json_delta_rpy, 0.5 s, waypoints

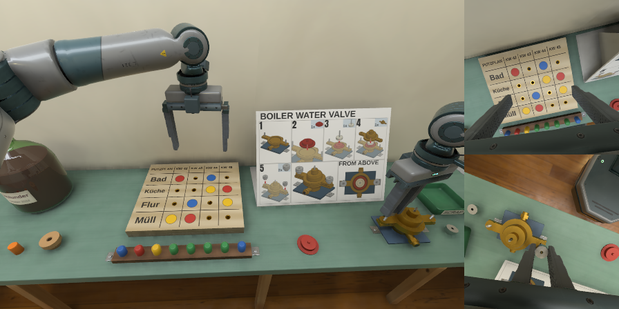R 510 -402 99, 1 0 -100, -30 95 0, 26. L 625 114 208, 0 0 -100, 0 -100 0, 128. Base. Camera 141 2 564, 78 4 -62, 4 -100 0

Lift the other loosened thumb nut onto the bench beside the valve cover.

{"right": {"position": {"x": -32.9, "y": 47.0, "z": -26.3}, "rotation": {"roll": 0.1, "pitch": 0.0, "yaw": -56.6}, "grip": 0.12}, "left": {"position": {"x": -0.1, "y": 0.1, "z": 0.1}, "rotation": {"roll": -0.1, "pitch": -0.1, "yaw": 0.0}}, "base": {"forward": 0.1, "left": 0.0, "turn_left": 0.0}}
